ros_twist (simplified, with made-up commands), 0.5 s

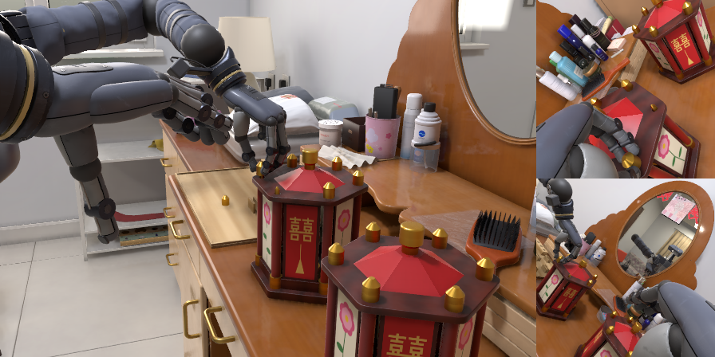R 401 -331 322, 33 37 -86, 58 64 50, 96, tips 15 -12 123, 21 106 124, 4 106 125, -13 107 122, -28 104 102. L 517 80 201, 7 -2 -100, -85 51 -7, 9, tips 14 -33 123, 24 -57 125, 6 -58 125, -10 -42 56, -22 -41 51. Base. Camera 464 -749 462, 7 94 -32, 100 -7 1

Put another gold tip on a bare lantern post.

right_twist: {linear: {x: 0.000, y: 0.000, z: 0.000}, angular: {x: 0.00, y: 0.00, z: 0.00}}
right_gripper: {position: 0.096}
right_thumb: {thumb_x: 0.000, thumb_y: 0.000, thumb_z: 0.000}
right_index: {index_x: 0.000, index_y: 0.000, index_z: 0.000}
right_middle: {middle_x: 0.000, middle_y: 0.000, middle_z: 0.000}
right_ring: {ring_x: 0.000, ring_y: 0.000, ring_z: 0.000}
right_little: {little_x: 0.000, little_y: 0.000, little_z: 0.000}
left_twist: {linear: {x: 0.001, y: 0.000, z: -0.007}, angular: {x: 0.00, y: 0.00, z: 0.00}}
left_gripper: {position: 0.000}
left_thumb: {thumb_x: 0.000, thumb_y: 0.000, thumb_z: 0.000}
left_index: {index_x: 0.000, index_y: 0.000, index_z: 0.000}
left_middle: {middle_x: 0.000, middle_y: 0.000, middle_z: 0.000}
left_ring: {ring_x: 0.000, ring_y: 0.000, ring_z: 0.000}
left_little: {little_x: -0.001, little_y: 0.000, little_z: -0.002}
cmd_vel: {linear: {x: 0.000, y: 0.000}, angular: {z: 0.000}}
